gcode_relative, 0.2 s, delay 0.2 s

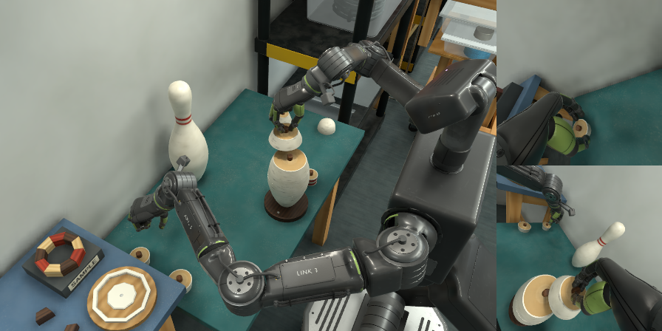R 421 -72 287, 0 0 -100, 91 42 0, 8, tips 15 36 124, 24 58 125, 7 59 125, -10 43 56, -22 42 51. L 650 274 120, 0 0 -100, -94 -34 0, 34, tips 15 -22 124, 24 -71 125, 6 -71 125, -10 -40 66, -21 -39 59. Base. Camera 78 777 1128, 32 -59 -74, -88 -47 -1

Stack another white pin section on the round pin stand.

T1 G91 G1 X-8.7 Y11.4 Z-2.8 A-0.1 B0.0 C0.2 S0.0
T2 G91 G1 X0.0 Y0.0 Z0.0 A0.0 B0.0 C0.0 S34.4
